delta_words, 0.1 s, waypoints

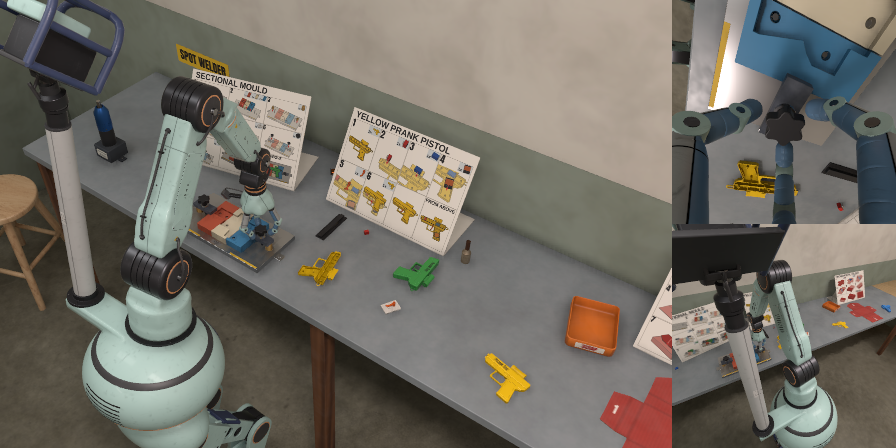R -218 1367 1433, 1 100 0, 69 -1 73, 44, tips 0 -30 147, 26 15 146, -26 15 147. Base. Camera 1444, 0 68 73, 100 0 0

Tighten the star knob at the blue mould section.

R right 0 ccw 55 open 1t500500500i500500500m500500500 B500500500
